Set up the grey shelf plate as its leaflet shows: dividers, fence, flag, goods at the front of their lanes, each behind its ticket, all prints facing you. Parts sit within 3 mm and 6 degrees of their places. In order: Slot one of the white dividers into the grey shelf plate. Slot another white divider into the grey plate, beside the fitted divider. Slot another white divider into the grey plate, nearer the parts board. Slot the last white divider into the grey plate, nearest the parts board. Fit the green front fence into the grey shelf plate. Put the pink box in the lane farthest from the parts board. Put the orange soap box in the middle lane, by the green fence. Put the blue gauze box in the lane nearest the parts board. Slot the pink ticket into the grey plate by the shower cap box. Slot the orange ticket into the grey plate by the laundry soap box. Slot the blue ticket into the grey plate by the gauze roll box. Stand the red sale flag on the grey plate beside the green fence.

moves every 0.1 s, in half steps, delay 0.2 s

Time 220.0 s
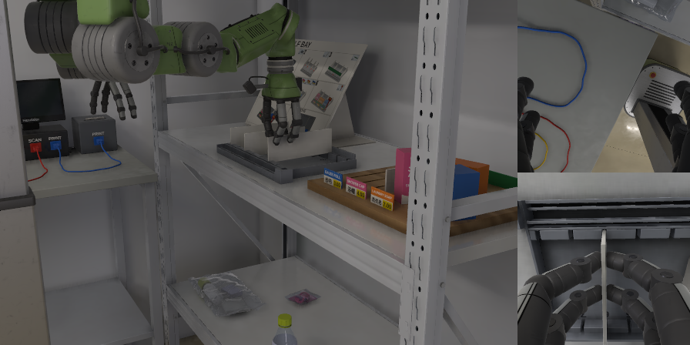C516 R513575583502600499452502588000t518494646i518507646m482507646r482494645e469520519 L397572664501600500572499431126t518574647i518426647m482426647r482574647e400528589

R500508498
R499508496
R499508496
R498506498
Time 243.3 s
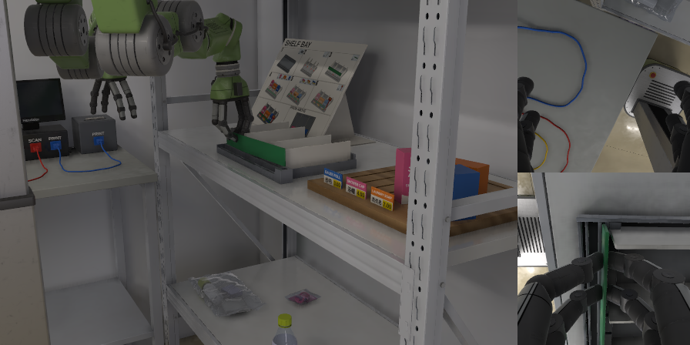C516 R485579614508600498586494552000t518496645i518508646m482506646r482493646e461510540 L397572664501600500572500431126t518574647i518426647m482426647r482574647e400528589

R499506494504500503500
R501506494504500501500
R501508494504500501500
R501506496
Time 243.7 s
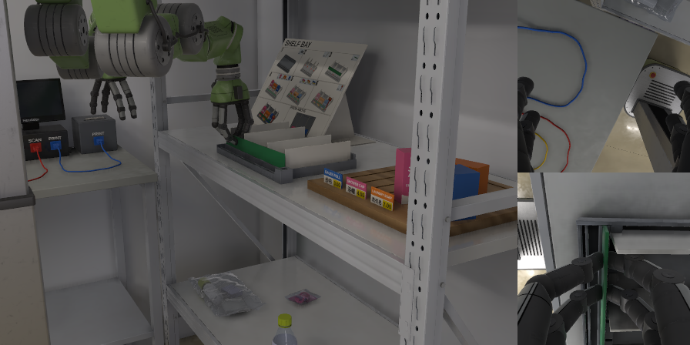C516 R484581614506600500586494552000t518496645i518508646m482506646r482493646e461512538 L397572664501600500572499431126t518574647i518426647m482426647r482574647e400528589

R498506498502500502500
R498508498
R499506496500500500500
hold
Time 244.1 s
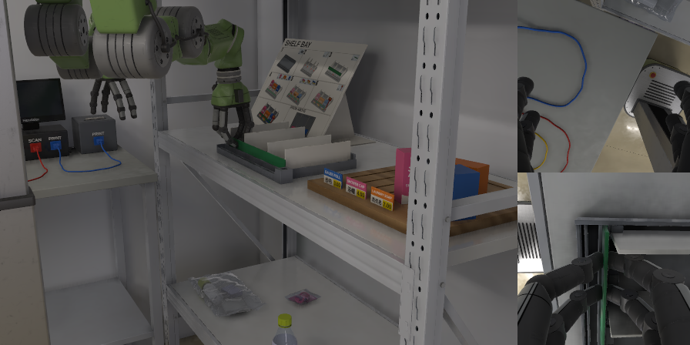C516 R485583614505600502586494551000t518496645i518508646m482506646r482494646e461513538 L397572663501600500572500431126t518574647i518426647m482426647r482574647e400528589

hold
R499502496t500526482i500464476m500463473r500536474
R499500496t500511494i500485493m500484492r500516492
Rt500499500i500500501m500500501r500500501e500506500
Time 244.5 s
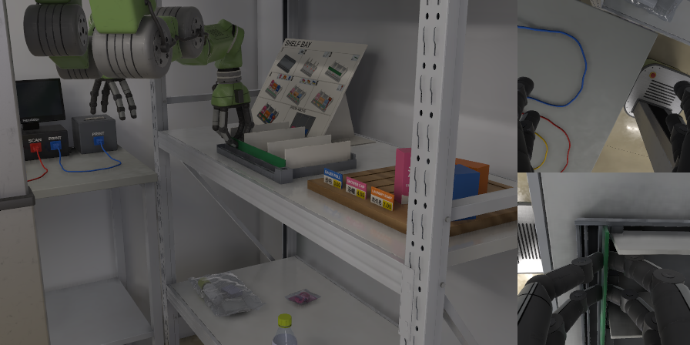C516 R485583613506600502586494551000t518495645i518508646m482506646r482493646e461513538 L397572663501600500572499431126t518574647i518426647m482426647r482574647e400528589

Rt500499500i500501500m500501500r500499500
Rt500499500i500501500m500501500r500499500
Rt500499499i500501499m500501499r500499499
Rt500495499i500504499m500505499r500496499
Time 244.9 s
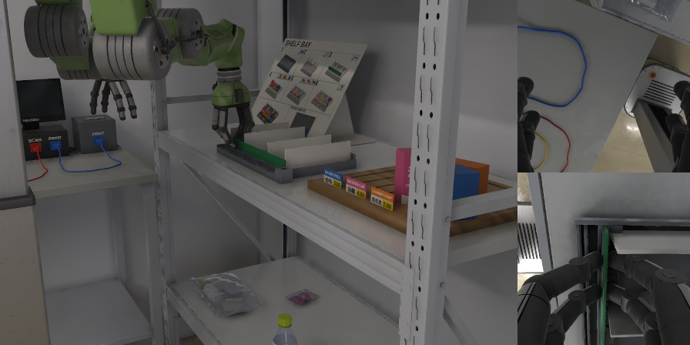C516 R485583613506600502586494551001t518493646i518510647m482508647r482491647e461514538 L397572663501600500572499431126t518574647i518426647m482426647r482574647e400529589

Rt500493500i500506499m500507499r500494499e500488502
R498486498t500494501i500506500m500506500r500495500
R498468498502500500500i500502501
R499456496t500493501i500506501m500507501r500493501
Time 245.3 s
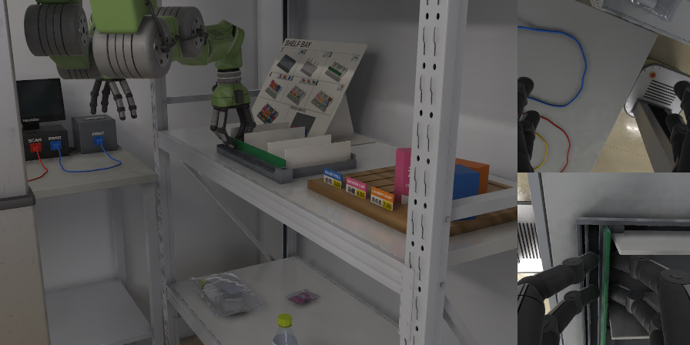C516 R485582613506600502586494551013t518486646i518515645m482514646r482486646e461512538 L397572664501600500572500431126t518574647i518426647m482426647r482574647e400528589

R501446494t500488501i500510501m500512501r500488501
R510452485500496500500t500484500i500515500m500516500r500484500
R522470471498490500500t500487500i500513500m500513500r500487500
R539484449496484499500
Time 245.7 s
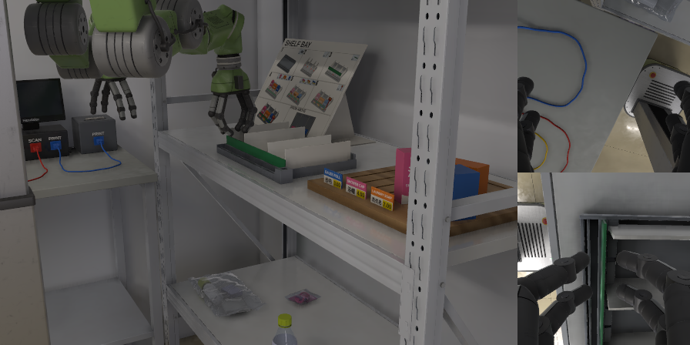C516 R485572612505600503585494552034t518474647i518525647m482525647r482475647e461508536 L397572664501600500572499431126t518574647i518426647m482426647r482574647e400528589

R554488431494480501500m500504500r500496500
R562488420494476501500
R564488414494474501500
R564488414494474501500
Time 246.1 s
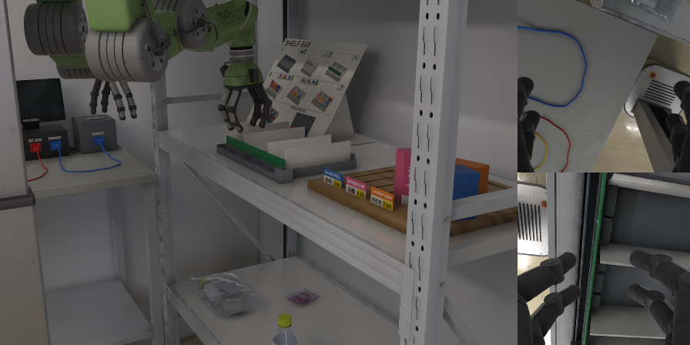C516 R494569601505600501578496563050t518467647i518533647m482533647r482467647e463508530 L397572664501600500572499431126t518574647i518426647m482426647r482574647e400528589

R564490414492474501500
R566490414492472499500
R566490416494472501500
R566490416494474501500
